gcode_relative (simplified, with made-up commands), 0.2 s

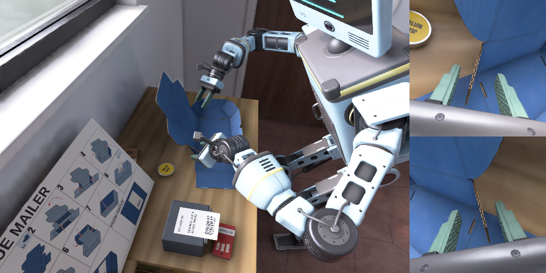R 561 -133 57, 45 57 -69, 55 -78 -29, 50. L 562 141 57, 46 -57 -68, -55 -79 28, 50. Base. Camera 569 749 719, -3 -72 -70, -100 0 4

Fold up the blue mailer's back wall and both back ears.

T1 G91 G1 X-8.0 Y-10.2 Z12.2
T2 G91 G1 X-8.3 Y10.4 Z12.1
